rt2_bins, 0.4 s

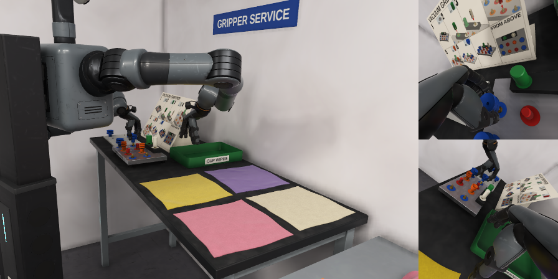R 488 -136 147, -1 1 -100, 34 94 1, 96, tips 17 -13 122, 29 106 123, 6 107 125, -18 107 121. L 508 256 84, -1 0 -100, -95 -31 1, 31, tips 16 -22 123, 26 -69 125, 6 -69 125, -14 -43 56. Base. Camera -471 -973 452, 77 59 -24, 62 -79 4

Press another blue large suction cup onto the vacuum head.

0 128 128 128 128 128 128 0 128 128 128 128 128 128 128 128 128 128 128 128 128 128 123 128 128 128 215 128 128 128 128 128 128 128 128 128 128 128 128 128 128 128
